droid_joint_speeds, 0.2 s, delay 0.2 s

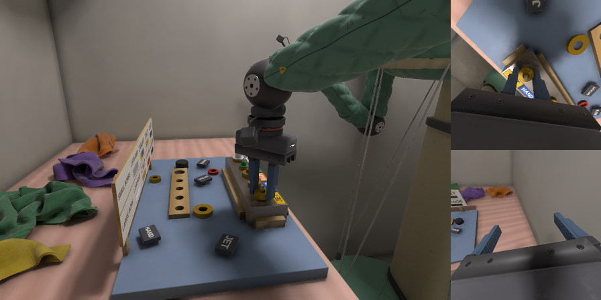R joints -6 8 -24 141 -26 -70 5, 594 -126 300, 93 -6 -37, 7 -94 34, 110. L joints 50 75 -83 115 66 -67 101, 558 468 85, 0 0 -100, 84 -55 0, 29. Torso joints 886. Camera 577 941 322, 11 -94 -31, -99 -12 1

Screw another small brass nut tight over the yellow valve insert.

[0.00, 0.00, 0.00, 0.00, 0.00, 0.00, 0.00, 0.00, 0.03, 0.02, -0.04, 0.00, 0.01, 0.05, -2.12, 0.80, 0.000]
